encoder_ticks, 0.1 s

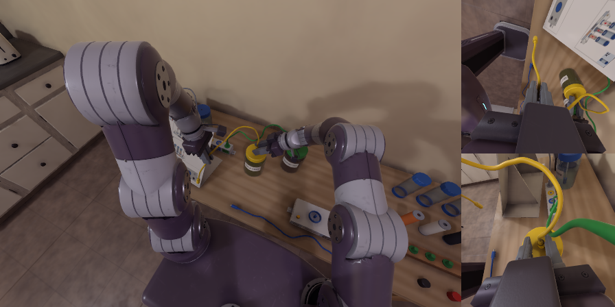R joints -19 54 9 79 -111 -50 52, 500 135 178, -7 74 -67, 100 9 -1, 28. L joints 27 7 0 135 18 44 53, 306 260 283, 2 -23 -97, 100 7 0, 9. Torso joints 802. Base. Camera 9 33 827, 53 25 -81, 42 -91 0
1829,2665,2146,2946,784,1473,2642,28,2355,2133,2051,3581,2255,2550,2653,9,802,0,0,2048

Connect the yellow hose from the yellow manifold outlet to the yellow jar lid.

1829,2663,2146,2947,781,1474,2644,28,2355,2134,2051,3580,2255,2550,2652,7,802,0,0,2048
